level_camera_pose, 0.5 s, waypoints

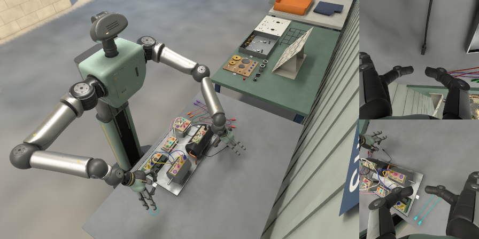R -147 999 475, 61 77 19, -11 32 -94, 22, tips 0 -21 129, 23 101 131, 0 19 130, -23 103 129. L 279 1194 854, 44 87 21, -55 7 83, 22, tips 0 21 129, 23 -101 131, 0 -19 131, -23 -103 129. Base. Camera 1247, -3 75 66, 100 4 0
R463750369561577519489532406022t500500500i500500500m500500500r500500500 L570799463544587521445507583022t500500500i500500500m500500500r500500500 B500500500

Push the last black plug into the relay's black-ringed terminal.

Rt500501500i500503498 L570800464545586523445507583022i500497497
